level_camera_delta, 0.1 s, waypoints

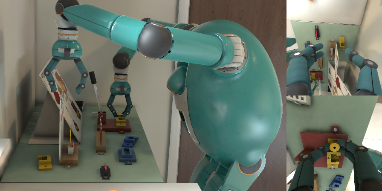R -77 517 1880, 1 100 1, 97 -1 24, 18, tips 0 -19 145, 12 16 147, -12 17 147. L -219 288 1315, -1 100 1, -99 -1 -13, 56, tips 0 37 145, 12 -36 146, -12 -36 146. Base. Camera 566, 1 22 97, 100 -5 0

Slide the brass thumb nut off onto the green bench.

R500498500500494500484t500513496i500492497m500490497 L500500500500501500501t500500500i500500500m500500500 B501500500
